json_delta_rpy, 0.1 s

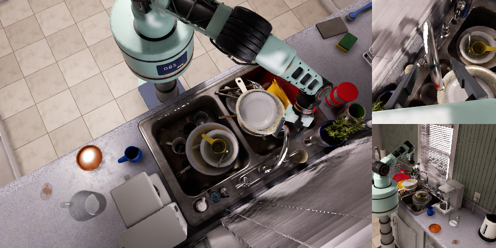R 661 235 233, 39 -42 -82, -73 -69 0, 67. Camera 659 -204 1192, -24 12 -96, 49 87 -1

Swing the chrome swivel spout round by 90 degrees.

{}
